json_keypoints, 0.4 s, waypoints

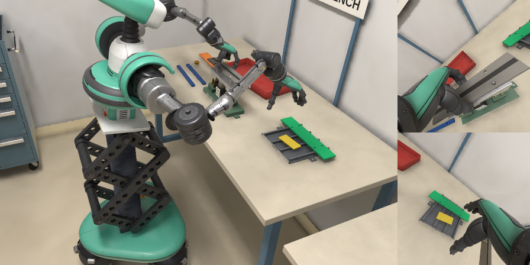R 494 -401 1069, 1 0 -100, 100 0 1, 96, tips 15 -12 123, 21 106 124, 4 106 125, -13 107 122, -28 104 102. L 474 -4 1030, 0 0 -100, -100 0 0, 51, tips 15 -11 125, 24 -77 125, 7 -77 125, -10 -42 56, -22 -41 52. Base. Camera -257 -1314 1750, 34 74 -58, 92 -40 2
{"right": {"points": [493.3, -401.5, 1189.2, 436.3, -401.5, 1068.8, 552.3, -401.4, 1069.7], "thumb": [14.9, -12.0, 123.1], "index": [21.1, 105.7, 124.2], "middle": [4.0, 106.3, 125.3], "ring": [-12.5, 106.7, 121.6], "little": [-28.1, 104.4, 102.2]}, "left": {"points": [473.8, -4.7, 1150.4, 438.6, -4.0, 1030.3, 509.4, -4.2, 1030.5], "thumb": [15.1, -11.0, 124.6], "index": [23.8, -76.8, 125.2], "middle": [6.8, -76.8, 125.3], "ring": [-9.7, -42.0, 56.4], "little": [-21.6, -40.7, 51.5]}, "base": [0.0, 0.0, 0.000]}

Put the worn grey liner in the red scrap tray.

{"right": {"points": [493.3, -401.4, 1189.5, 436.3, -401.5, 1069.0, 552.3, -401.3, 1070.0]}, "left": {"points": [473.2, -5.3, 1172.6, 445.2, -4.6, 1052.6, 501.5, -4.8, 1052.6], "thumb": [16.1, -31.2, 122.3], "index": [22.8, -66.5, 123.5], "middle": [6.4, -66.4, 122.9], "ring": [-10.7, -43.0, 55.4], "little": [-21.4, -41.2, 51.1]}}
